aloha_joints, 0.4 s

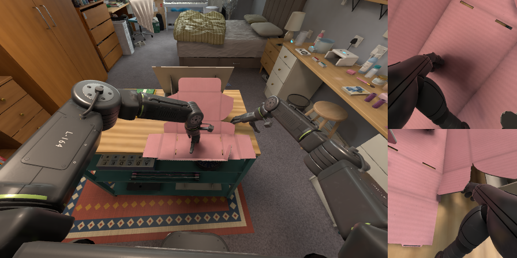R joints 61 31 -60 47 91 -66 -64, 627 -238 835, -3 -8 -100, 40 91 -9, 81, tips 13 -31 89, 17 111 90, 3 111 91, -11 111 88, -25 104 71. L joints 91 11 -121 78 97 -60 54, 488 21 844, -57 11 -81, -80 15 58, 81, tips 13 31 89, 17 -110 89, 4 -111 91, -11 -111 88, -26 -105 70. Torso joints 734. Base. Camera 129 4 1401, 65 3 -76, 5 -100 0
[1.587, 0.198, -2.104, 1.360, 1.689, -1.045, 0.942, 1.00, 0.013, 0.031, 0.089, 0.017, -0.110, 0.089, 0.004, -0.111, 0.091, -0.011, -0.111, 0.088, -0.026, -0.105, 0.070, 1.060, 0.540, -1.051, 0.815, 1.593, -1.147, -1.110, 1.00, 0.013, -0.031, 0.089, 0.017, 0.111, 0.090, 0.003, 0.111, 0.091, -0.011, 0.111, 0.088, -0.025, 0.104, 0.071, 0.734, 0.000, 0.000, 0.000]

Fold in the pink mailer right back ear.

[1.554, 0.186, -2.097, 1.306, 1.734, -1.077, 0.885, 1.00, 0.013, 0.031, 0.089, 0.017, -0.110, 0.089, 0.004, -0.116, 0.090, -0.010, -0.111, 0.088, -0.025, -0.105, 0.070, 1.046, 0.689, -1.160, 1.314, 1.496, -1.164, -0.765, 1.00, 0.013, -0.032, 0.089, 0.018, 0.110, 0.090, 0.003, 0.110, 0.090, -0.011, 0.112, 0.087, -0.026, 0.105, 0.070, 0.733, 0.000, 0.000, 0.000]
